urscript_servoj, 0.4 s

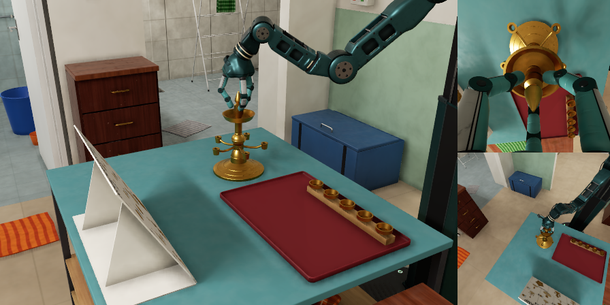R joints 3 41 83 -11 -84 -166, 633 -49 229, 0 0 -100, -94 34 0, 31, tips 0 -24 152, 21 12 152, -20 12 152. Torso joints 793. Base. Camera 809 1338 677, -9 -91 -40, -99 11 -1
servoj([0.0514, 0.7076, 1.4436, -0.1886, -1.4733, -2.8936])
rq_move(202)
set_thumb([0.000, -0.024, 0.152])
set_index([0.021, 0.012, 0.152])
set_middle([-0.020, 0.012, 0.152])
set_torso([0.793])
set_base([0.000, 0.000, 0.0000])

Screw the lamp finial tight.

servoj([-0.0066, 0.7654, 1.3234, -0.5101, -1.5888, -2.4064])
rq_move(244)
set_thumb([0.000, -0.012, 0.148])
set_index([0.005, 0.003, 0.146])
set_middle([-0.005, 0.003, 0.145])
set_base([0.000, 0.000, 0.0002])
